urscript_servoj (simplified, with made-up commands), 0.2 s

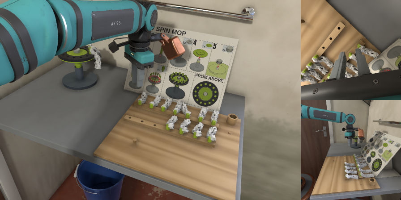R joints 8 6 92 0 82 31, 719 -88 147, 0 1 -100, 63 78 1, 22. Camera 53 -305 545, 80 20 -56, 28 -96 7
servoj([0.1355, 0.1124, 1.5983, 0.0074, 1.4283, 0.5465])
rq_move(205)

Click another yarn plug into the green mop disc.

servoj([0.2398, 0.0659, 1.6809, 0.0038, 1.3922, 0.2505])
